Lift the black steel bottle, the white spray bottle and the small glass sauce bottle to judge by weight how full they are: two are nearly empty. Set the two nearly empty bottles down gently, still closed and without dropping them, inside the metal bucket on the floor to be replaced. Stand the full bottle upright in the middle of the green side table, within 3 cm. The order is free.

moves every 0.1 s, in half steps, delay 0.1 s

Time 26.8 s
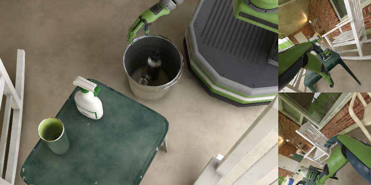C567 R515775556481514403402506520118t515472641i523610644m506610644e602690615 L516814436468589469565545561082t515507644i523410644m506410644e533687464

L430414403
L430414403
L432412403
L430412403502498502500
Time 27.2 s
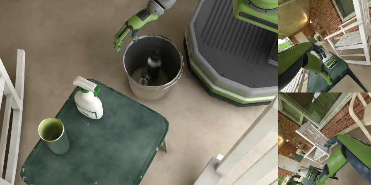C567 R515775556481514403402506520118t515472641i523610644m506610644e602690615 L504800420469590468565545562082t515507644i523410644m506410644e541670447

L432412401
L430416401
L430420401
L425426398500500500500
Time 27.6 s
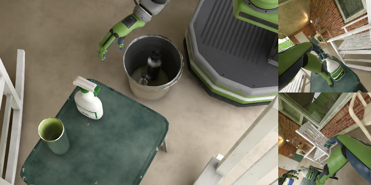C567 R515775556481514403402506520118t515472641i523610644m506610644e602690615 L491784402469590469564544563082t515507644i523410644m506410644e555656432

L425432398
L427442400
L432450407
L441462419
